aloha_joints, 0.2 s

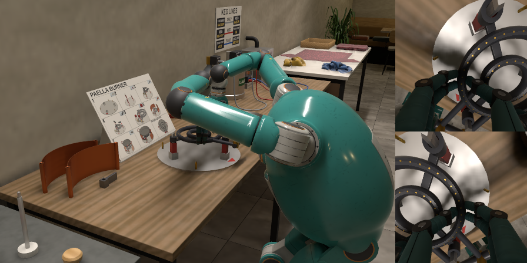R joints 130 97 -87 136 108 -85 -156, 371 -259 99, 0 -1 -100, -75 -66 0, 9, tips 0 -14 145, 12 13 146, -12 12 146. L joints 133 25 -77 91 -76 88 22, 409 -122 99, 0 -2 -100, 31 -95 1, 9, tips 0 15 144, 12 -11 145, -12 -11 145. Torso joints 350. Base. Camera 116 1253 650, 20 -92 -34, -97 -22 1
[2.316, 0.435, -1.347, 1.583, -1.334, 1.540, 0.392, 0.07, 0.000, 0.015, 0.144, 0.012, -0.011, 0.145, -0.012, -0.011, 0.145, 2.269, 1.702, -1.512, 2.377, 1.885, -1.490, -2.722, 0.07, 0.000, -0.014, 0.145, 0.012, 0.013, 0.146, -0.012, 0.012, 0.146, 0.350, 0.000, 0.000, 0.000]

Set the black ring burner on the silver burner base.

[2.309, 0.436, -1.351, 1.593, -1.342, 1.533, 0.397, 0.00, 0.000, -0.013, 0.128, 0.012, 0.011, 0.134, -0.012, 0.010, 0.134, 2.260, 1.701, -1.514, 2.380, 1.876, -1.482, -2.721, 0.00, 0.000, 0.016, 0.128, 0.012, -0.011, 0.134, -0.012, -0.011, 0.135, 0.350, 0.000, 0.000, 0.000]
